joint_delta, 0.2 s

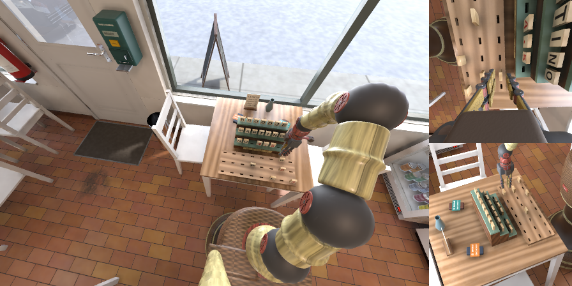R joints 15 23 34 93 0 31 -105, 560 -136 892, 0 0 -100, 100 0 0, 26. Torso joints 282. Base. Camera 43 201 1757, 50 9 -86, 18 -98 0

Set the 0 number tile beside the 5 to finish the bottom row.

R531491530534495448473500 B500500500
